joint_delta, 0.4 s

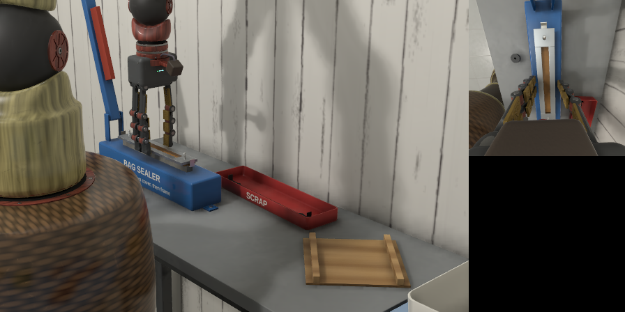R joints -42 13 37 99 0 31 -55, 405 336 97, 0 -1 -100, 99 13 0, 50. Torso joints 250. Camera -273 -989 576, 52 79 -33, 84 -55 0

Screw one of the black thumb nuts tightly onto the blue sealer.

R499489495505501510496501
